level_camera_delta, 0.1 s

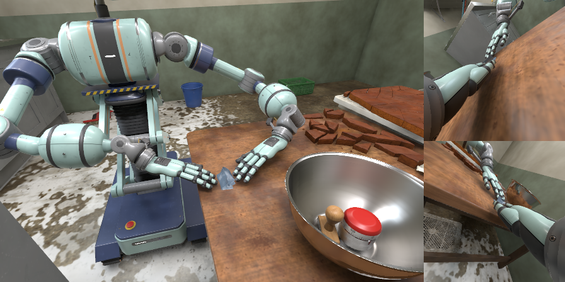R -100 446 446, 31 94 -13, 92 -33 -19, 30, tips 55 104 74, 26 143 97, 5 153 102, -18 145 98. L 124 443 494, -18 95 -25, 75 30 59, 30, tips 55 -104 75, 27 -144 97, 5 -154 102, -18 -145 97. Camera 1007, -2 53 85, 100 5 0

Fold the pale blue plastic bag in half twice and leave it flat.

R501503499500500500499t501500500i500500501m500500500r500500501 L482501494500501500499t500500500i500501501m500501500
